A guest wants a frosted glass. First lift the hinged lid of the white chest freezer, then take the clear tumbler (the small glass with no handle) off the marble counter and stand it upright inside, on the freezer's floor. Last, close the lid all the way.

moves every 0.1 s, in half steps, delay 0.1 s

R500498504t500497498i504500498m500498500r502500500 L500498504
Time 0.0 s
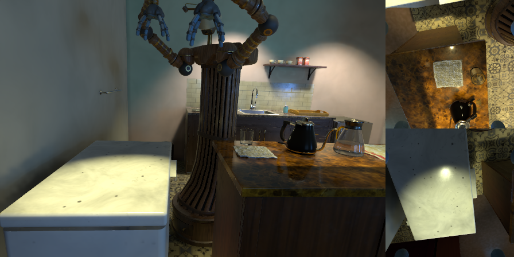C512 R433430623500600500564500423195t500390679i609500679m500609679r391500679e404408711 L513448540500600500436500577195t500610679i610500679m500390679r390500679e601417580

Rt500479488i514500493m500491502r509500502
Rt500476485i516500492m500481505r519500505
Rt500476483i516500491m500481504r519500504
Rt500486489i514500491m500481503r519500503
Ri513500491m500481502r519500502
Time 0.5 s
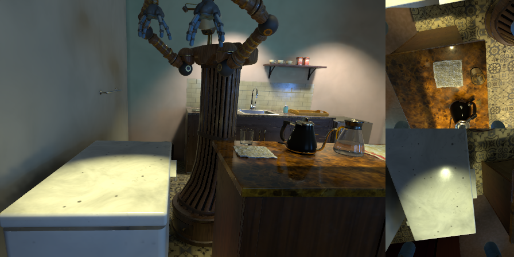C512 R433430623500600500564500423195t500361659i629500668m500588684r412500684e404408711 L513448540500600500436500577195t500610679i610500679m500390679r390500679e601417580

Ri511500492m500481501r519500501
Rm500481501r519500501
Rm500483500r517500500
Rm500485500r515500500
Rm500486499r514500499
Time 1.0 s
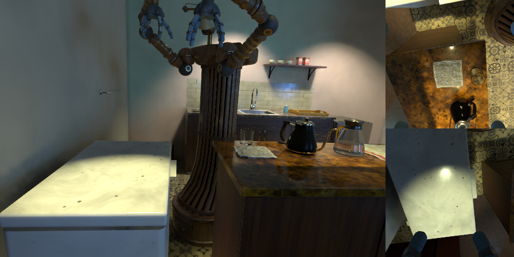C512 R433430623500600500564500423182t500359658i640500661m500560685r440500685e404408711 L513448540500600500436500577195t500610679i610500679m500390679r390500679e601417580

Rm500487499r513500499
Rm500487499r513500499
Rm500488499r512500499
Rm500488499r512500499
R501500506m500488498r512500498
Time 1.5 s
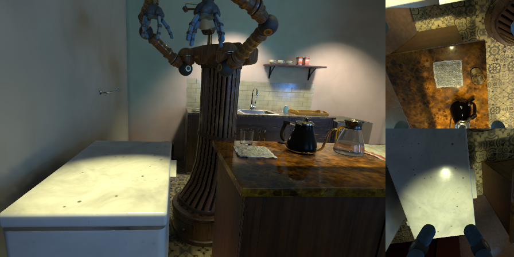C512 R433430623500600500564500423162t500359658i640500661m500540683r460500683e404408711 L513448540500600500436500577195t500610679i610500679m500390679r390500679e601417580

R502498511m500488498r512500498
Rm500487497r513500497
Rm500488497r512500497
Rm500491497r509500497
hold
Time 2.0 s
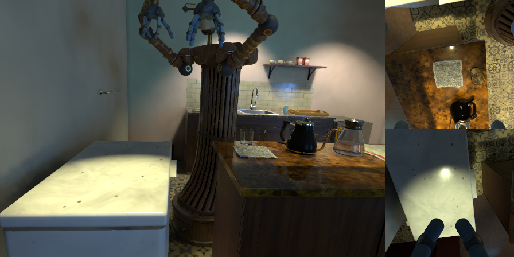C512 R433430624500600500564500423144t500359658i640500661m500523680r477500680e404408712 L513448540500600500436500577195t500610679i610500679m500390679r390500679e601417580

hold
R500504504 L500502504
R500514504m500499500r501500500e501518495 L501512506e493518495
R501526506e503532494 L501526506e494532497
R501538506e503544494 L500538504e493542495
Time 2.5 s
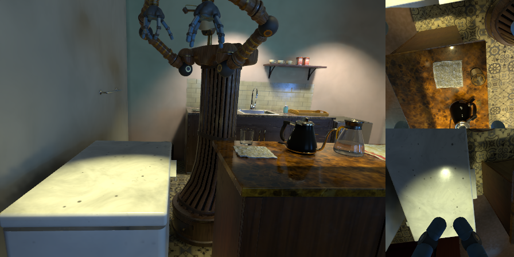C512 R433434624500600500564500423142t500359658i640500661m500520679r480500679e404411712 L513452540500600500436500577195t500610679i610500679m500390679r390500679e601420580

R500546504e499548494 L499546503e494548494
R498550504e497550495 L500548504e496550493
R500544504e499546494 L500542504e494546494
R501538506e500544493 L500536504e494542497
R501536506e502542492 L501536506e494542497
